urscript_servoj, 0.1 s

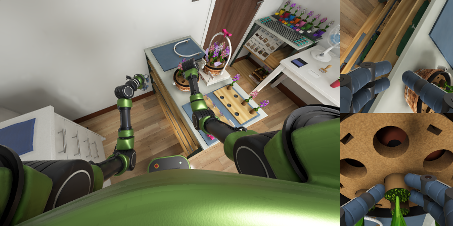R joints -2 31 75 -34 -72 -96, 765 -236 114, 43 14 -89, -31 95 -1, 24, tips 0 -21 145, 12 18 146, -12 21 146. L joints -6 7 112 36 -49 141, 652 86 192, 55 -26 -79, 61 -51 60, 13, tips 0 16 145, 12 -14 146, -12 -15 146. Torso joints 658. Base. Camera 97 -8 804, 44 -6 -89, -13 -99 0
servoj([-0.0384, 0.5366, 1.3116, -0.5850, -1.2590, -1.6686]) # right
rq_move(207) # right
set_thumb([0.000, -0.021, 0.145]) # right
set_index([0.012, 0.018, 0.146]) # right
set_middle([-0.012, 0.021, 0.146]) # right
servoj([-0.0997, 0.1300, 1.9503, 0.6301, -0.8607, 2.4604]) # left
rq_move(228) # left
set_thumb([0.000, 0.016, 0.145]) # left
set_index([0.012, -0.014, 0.146]) # left
set_middle([-0.012, -0.015, 0.146]) # left
set_torso([0.658])
set_base([0.000, 0.000, 0.0000])

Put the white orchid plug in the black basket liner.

rq_move(237) # right
set_thumb([0.000, -0.019, 0.145]) # right
set_index([0.012, 0.017, 0.146]) # right
set_middle([-0.012, 0.019, 0.146]) # right
rq_move(226) # left
set_index([0.012, -0.015, 0.146]) # left
set_base([0.000, 0.000, 0.0001])
